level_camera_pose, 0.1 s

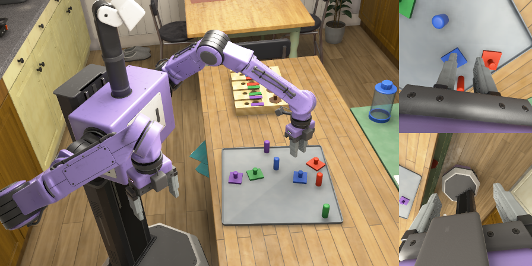R -163 742 677, 0 100 0, -77 0 -63, 94. L 274 985 1108, 0 100 1, 83 0 55, 31. Base. Camera 1082, -5 62 78, 100 8 0
R459686419500600500423500437094 L569746527500600501583500555031 B500500500

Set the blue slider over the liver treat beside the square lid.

L572746515500600500578500563031
